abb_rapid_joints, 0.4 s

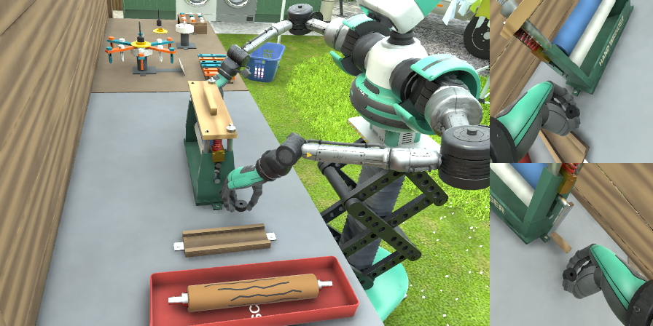R joints 111 73 -117 110 68 -41 34, 537 -286 44, 1 1 -100, 97 25 1, 23, tips 16 29 124, 21 67 125, 4 68 125, -13 62 121, -28 64 109. L joints 106 68 -111 107 84 -39 8, 533 234 47, 0 1 -100, -83 56 1, 24, tips 15 -28 124, 21 -66 126, 4 -67 125, -13 -61 122, -27 -64 110. Torso joints 221. Base. Camera 741 958 664, -23 -80 -55, -97 22 8
T_ROB_R: MoveAbsJ [110.7,72.7,-116.7,109.8,67.9,-40.8,33.7], vmax, fine, tool0;
T_ROB_R: g_MoveTo 23.3;
T_ROB_R: Set_thumb [15.5,29.0,123.9];
T_ROB_R: Set_index [21.5,66.8,125.0];
T_ROB_R: Set_middle [4.1,67.8,125.4];
T_ROB_R: Set_ring [-12.6,62.2,121.4];
T_ROB_R: Set_little [-28.0,64.0,109.2];
T_ROB_L: MoveAbsJ [106.4,67.7,-111.1,107.2,83.6,-39.3,7.8], vmax, fine, tool0;
T_ROB_L: g_MoveTo 23.8;
T_ROB_L: Set_thumb [15.0,-27.8,124.1];
T_ROB_L: Set_index [21.4,-65.8,125.6];
T_ROB_L: Set_middle [3.6,-67.3,125.3];
T_ROB_L: Set_ring [-12.6,-61.1,122.0];
T_ROB_L: Set_little [-27.2,-63.6,109.5];
Set_torso [220.9];
Set_base [0.0,0.0,0.0];

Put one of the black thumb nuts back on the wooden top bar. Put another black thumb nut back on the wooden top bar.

T_ROB_R: MoveAbsJ [116.9,74.4,-109.9,108.8,85.3,-49.8,13.9], vmax, fine, tool0;
T_ROB_R: g_MoveTo 8.8;
T_ROB_R: Set_thumb [16.3,40.2,120.8];
T_ROB_R: Set_index [21.1,60.4,123.3];
T_ROB_R: Set_middle [4.3,62.1,123.4];
T_ROB_R: Set_ring [-12.6,62.1,121.4];
T_ROB_R: Set_little [-28.0,63.9,109.2];
T_ROB_L: MoveAbsJ [115.1,68.7,-107.3,113.2,76.0,-53.4,31.8], vmax, fine, tool0;
T_ROB_L: g_MoveTo 8.4;
T_ROB_L: Set_thumb [15.8,-38.7,121.3];
T_ROB_L: Set_index [20.4,-57.8,123.6];
T_ROB_L: Set_middle [4.6,-62.3,124.3];
T_ROB_L: Set_ring [-12.6,-59.6,122.0];
T_ROB_L: Set_little [-27.3,-61.2,109.5];
Set_torso [222.9];
Set_base [-0.1,-0.1,0.0];
